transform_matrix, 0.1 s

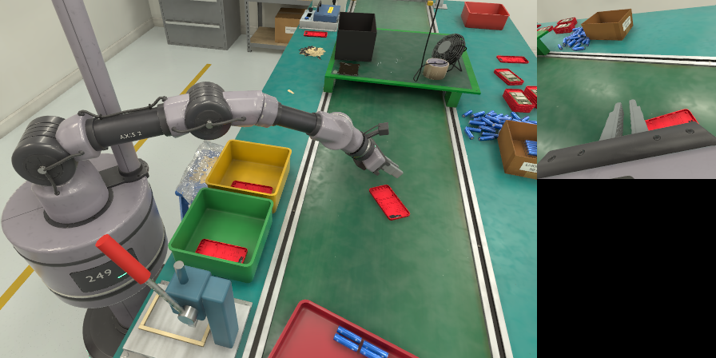R 301 800 61, 25 72 -64, 95 -32 0, 14. Camera 773 115 736, -64 36 -68, 50 87 -1
matrix: 0.207 0.947 0.245 0.301 0.610 -0.321 0.724 0.800 0.765 -0.001 -0.644 0.061; gripper: 0.014

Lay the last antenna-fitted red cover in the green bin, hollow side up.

matrix: 0.202 0.947 0.250 0.302 0.600 -0.321 0.733 0.806 0.774 0.002 -0.633 0.031
